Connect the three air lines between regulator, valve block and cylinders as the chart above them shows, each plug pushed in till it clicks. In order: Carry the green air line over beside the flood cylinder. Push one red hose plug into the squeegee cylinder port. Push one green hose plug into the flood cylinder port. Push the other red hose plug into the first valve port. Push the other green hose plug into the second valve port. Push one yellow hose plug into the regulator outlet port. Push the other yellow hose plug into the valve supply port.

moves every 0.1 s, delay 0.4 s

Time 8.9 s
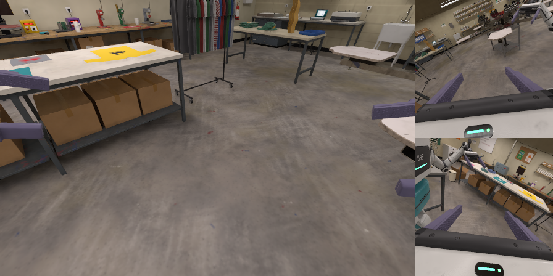C537 R564543303413533537530477592128e623583236 L428540327582533546541521411128e375577249

R499500500 L499500499 B509500546
R499500501 B510500553
B510501559
L499500500 B511501564
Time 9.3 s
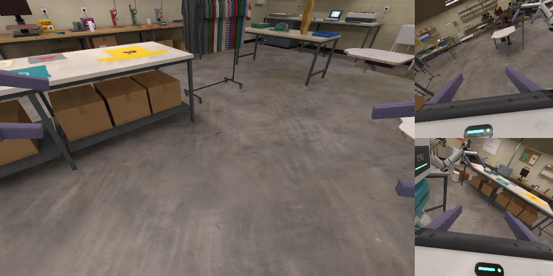C537 R564543303413533537530477592128e623583238 L428540327582533546541521411128e374577248

B513501569
B514501574
B514501577
R499500500 B514501579
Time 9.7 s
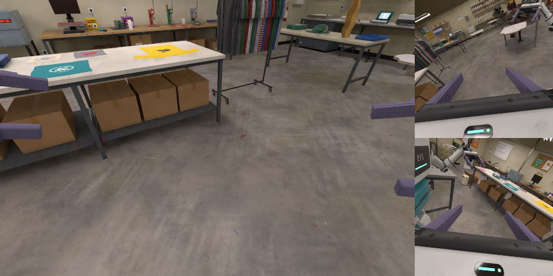C537 R563543303413533537530477592128e623583239 L428540327582533546541521411128e374577247

B514501581
B514501581
B515501581
B515501580
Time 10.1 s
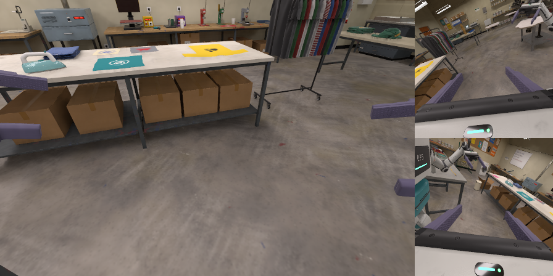C537 R563543303413533537530477592128e623583240 L427540327582533546541521411128e374577247

R500500500500500500500 L500500500 B514501577
B513501573
B512501570
B512501565
